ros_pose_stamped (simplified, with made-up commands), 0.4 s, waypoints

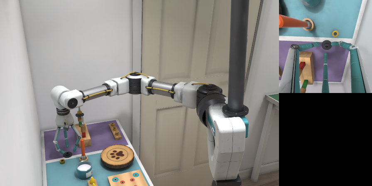R 707 -244 838, -1 0 -100, 99 -13 -1, 47, tips 0 -30 200, 26 15 200, -26 15 200. Base. Camera 347 857 1664, 1 -91 -42, -100 -2 2
pose: {position: {x: 0.7072, y: -0.2442, z: 0.8377}, orientation: {x: -0.752, y: -0.659, z: 0.003, w: 0.003}}
gripper: {position: 0.0473}
thumb: {thumb_x: 0.0000, thumb_y: -0.0304, thumb_z: 0.1995}
index: {index_x: 0.0260, index_y: 0.0151, index_z: 0.1999}
middle: {middle_x: -0.0257, middle_y: 0.0147, middle_z: 0.1998}
base: {forward: 0.0000, left: 0.0000, turn_left: 0.000}

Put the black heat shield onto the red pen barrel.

pose: {position: {x: 0.7121, y: -0.2445, z: 0.8107}, orientation: {x: -0.763, y: -0.647, z: 0.001, w: 0.001}}
gripper: {position: 0.0437}
thumb: {thumb_x: 0.0000, thumb_y: -0.0274, thumb_z: 0.1995}
index: {index_x: 0.0230, index_y: 0.0131, index_z: 0.1999}
middle: {middle_x: -0.0227, middle_y: 0.0127, middle_z: 0.1998}
base: {forward: 0.0007, left: 0.0004, turn_left: 0.000}
